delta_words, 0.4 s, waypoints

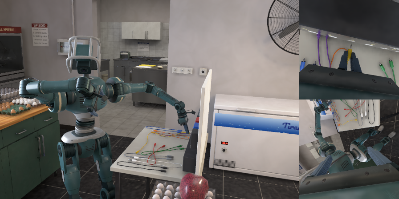R -256 359 1316, 18 62 76, -18 78 -60, 110. L 302 710 1859, 32 94 -9, -27 0 -96, 11. Base. Camera 771, 1 24 97, 100 -2 0

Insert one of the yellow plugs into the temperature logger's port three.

R right 0 L right 2 near 1 tipaway 0 close 11 B500500500
